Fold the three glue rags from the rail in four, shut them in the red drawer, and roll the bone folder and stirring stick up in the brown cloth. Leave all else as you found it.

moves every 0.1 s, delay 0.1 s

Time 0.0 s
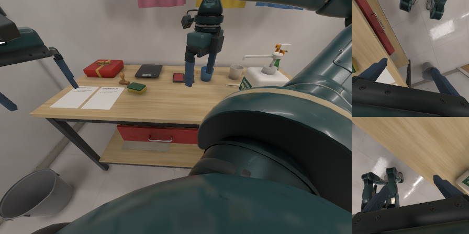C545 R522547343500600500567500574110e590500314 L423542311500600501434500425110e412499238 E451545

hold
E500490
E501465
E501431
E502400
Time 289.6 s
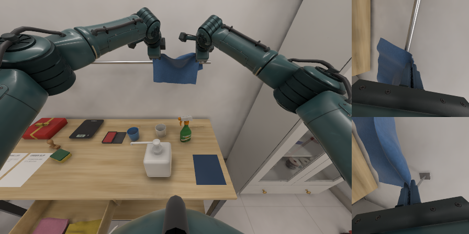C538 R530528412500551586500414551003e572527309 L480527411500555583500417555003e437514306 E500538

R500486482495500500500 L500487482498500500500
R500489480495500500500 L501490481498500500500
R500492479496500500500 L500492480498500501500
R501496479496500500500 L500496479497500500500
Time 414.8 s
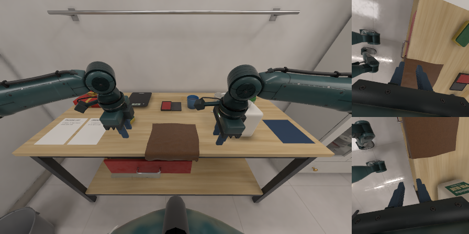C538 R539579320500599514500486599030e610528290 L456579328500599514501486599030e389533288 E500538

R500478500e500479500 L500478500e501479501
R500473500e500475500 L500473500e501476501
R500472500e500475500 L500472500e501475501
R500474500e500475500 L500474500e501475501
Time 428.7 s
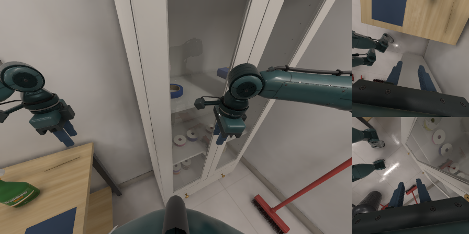C538 R539579320500599514500486599030e611528290 L411579319500600500458500591040e371538263 E500538

B536506457
B525505470
B512503484
hold
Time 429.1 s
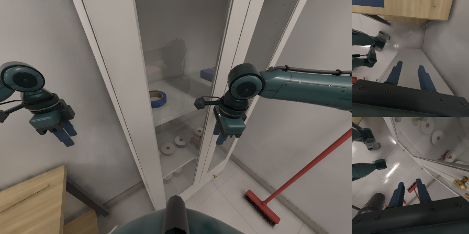C538 R539579320500599514500486599030e610528289 L411579319500600500458500591040e370538258 E500538

hold
hold
hold
hold
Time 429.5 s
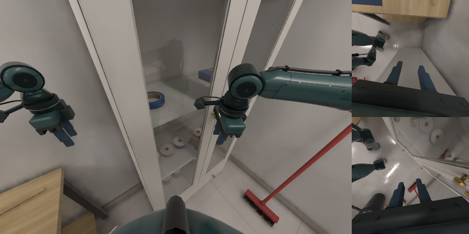C538 R539579320500599514500486599030e610528290 L411579319500600500458500591040e370539258 E500538

hold
hold
E509500
E530502
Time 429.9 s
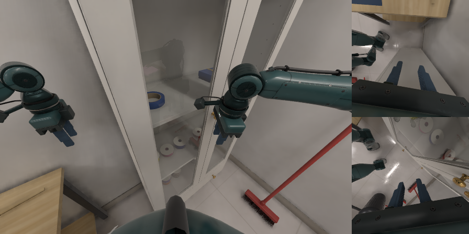C538 R539579320500599514501486599030e610528289 L412579320500600500459500591040e370539259 E500538

E562504
E596506
E625507
E644508
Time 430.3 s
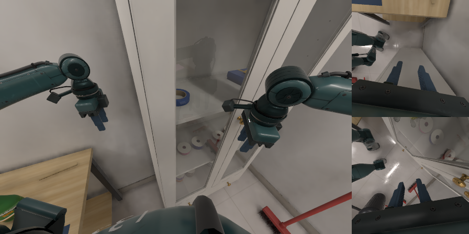C539 R567578303504599513533486593030e624528251 L446579344500600500490500600040e387538300 E519539

E652509
E647509
E630508
E602506
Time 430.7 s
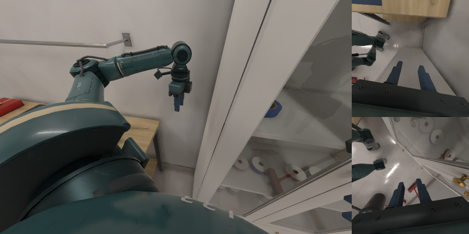C542 R598578251511599508581486557030e614527176 L523578355500600500550500587040e450537353 E555541

E566504
hold
hold
hold
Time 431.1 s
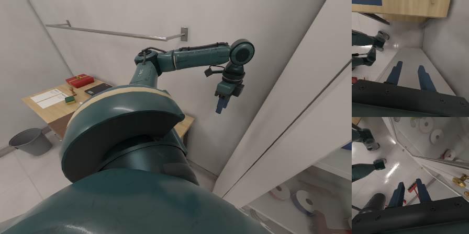C542 R600577229513599505592486537030e599527152 L551577347500600500568500573040e479537362 E568542

hold
hold
hold
L496507506500499500500
L492515513501498501500
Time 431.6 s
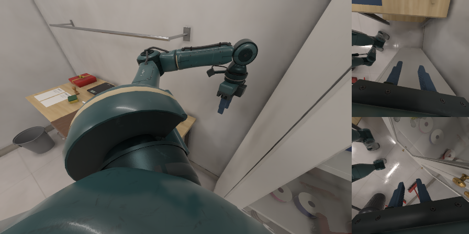C542 R600577229513599505592486537030e599527151 L551578347500600500568500573040e478537362 E568542

L487524522501497501500
L484529527501496501500
L482531529501495501500
L481530529501495502500
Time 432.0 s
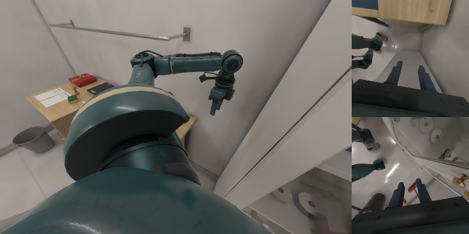C542 R600577229513599505592486537030e599527151 L545590357498600502564500577040e471540361 E568542

L480529530501495502500
L480528529501495501500
L480526529502495501500
L480524529502495501500
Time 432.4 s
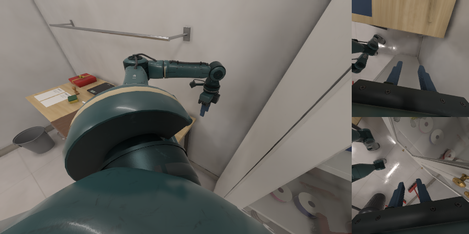C542 R600577229513599505592486537030e599527151 L537601370496600503558500581040e465541359 E568542

L480523528501496502500
L479523528501497502500
L479521529
L478520530
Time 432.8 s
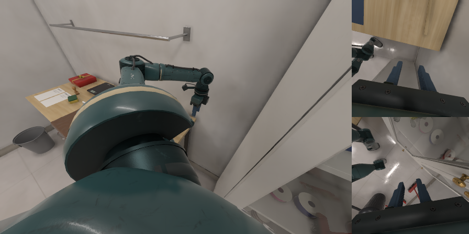C542 R600577229513599505592486537030e599527151 L528611382493600504555501584040e461542359 E568542

L478518530501500501500
L478517530
L478517529501500501500
L477517527501500501500
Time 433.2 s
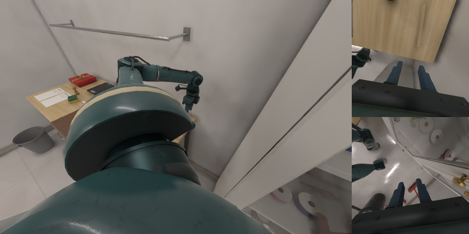C542 R600577229513599505592486537030e599527151 L519619395492600504554501584040e460542358 E568542

L477516523
L477515520501500501500
L478514518
L479514517
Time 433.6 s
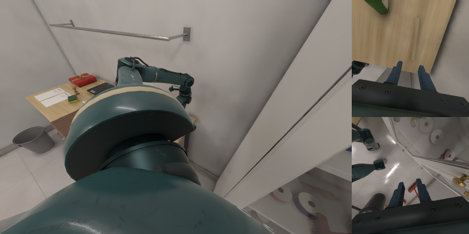C542 R600577229513599505592486537030e599527151 L510625403491599505554501584040e460542358 E568542

L480513515
L481512514
L485510510
L489507507
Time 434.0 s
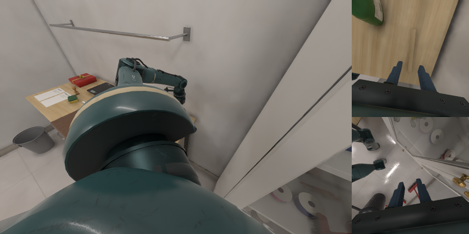C542 R600577229513599505592486537030e599527151 L502630409491599505554500584040e460543358 E568542

L495504504
hold
L500500500
hold
hold
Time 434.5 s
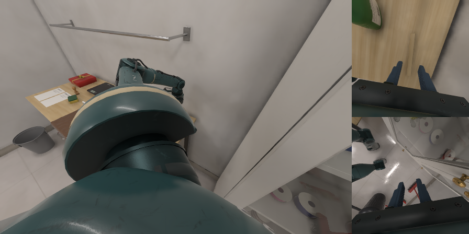C542 R600577229513599505592486537030e599527151 L500631410491599506554500584040e460543358 E568542

hold
L500505501500499499496
L499510501499497498500
L498516502498496497500
L497519503498495496500
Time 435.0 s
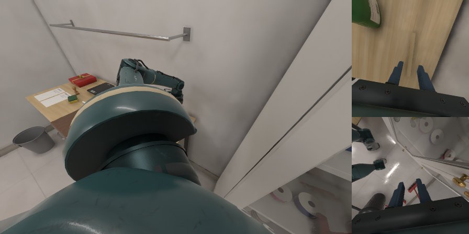C542 R600577229513599505592486537030e599527151 L500635411493600504552500586036e461544358 E568542

L498520502498494496500
L499518502498494496500
L499517501499495496500
L500515500499496497500
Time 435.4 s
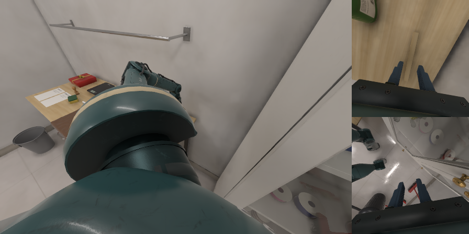C542 R600577229513599505592486537030e599527151 L499643412499600501544500590036e465547359 E568542

L500514500
L500513500e509504502
L500512500e509503502
L501510500
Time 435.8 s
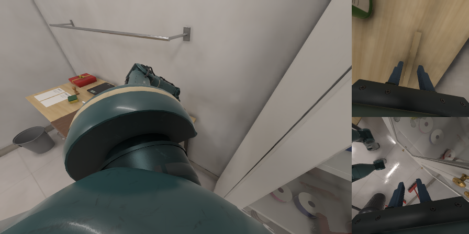C542 R600577229513599505592486537030e599527151 L500648412500600500543500590036e468548360 E568542

L500508500
L499506500
hold
hold
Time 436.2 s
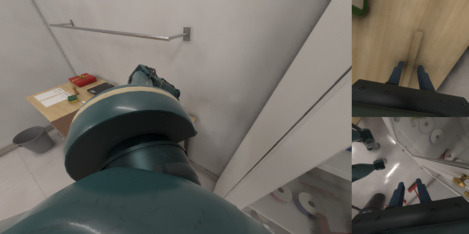C542 R600577229513599505592486537030e599527151 L500651411500600500543500590036e470550360 E568542

hold
hold
hold
L499500500
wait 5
L500501500
L500502500
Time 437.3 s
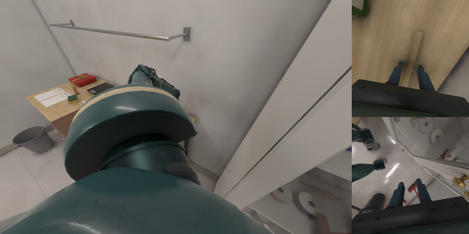C542 R600577229513599505592486537030e599527151 L499651412500600500543500590036e470550360 E568542

L500503500
hold
L500502500
L500502500
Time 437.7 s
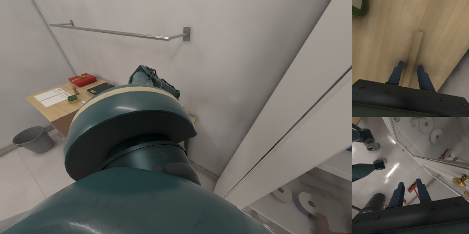C542 R600577229513599505592486537030e599527151 L499652411500600500543500590036e470550360 E568542

L500502500
L500500500
hold
hold
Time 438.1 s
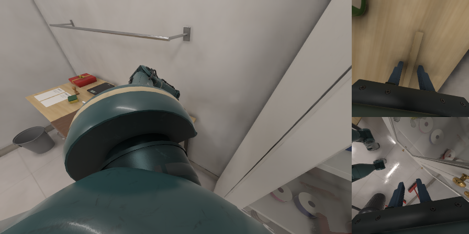C542 R600577229513599505592486537030e599527151 L499652412500600500543500590036e470550360 E568542

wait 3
L500500500500500500495
hold
L500500500500500500495
hold
